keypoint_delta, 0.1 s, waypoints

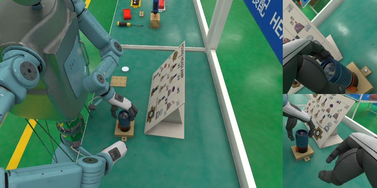R -97 722 367, -25 88 41, 85 0 53, 12, tips 16 28 124, 15 66 125, 6 43 74. L -70 793 570, 1 100 -1, -100 1 5, 59, tips 15 -10 125, 24 -84 126, 6 -84 126. Base. Camera 904, 1 75 67, 100 -1 0

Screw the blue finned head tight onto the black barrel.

R499499501498502497506501502t500500500i500500500m500501500 L501501499504501502495501504t500498500i500502500m500503500 B500500500
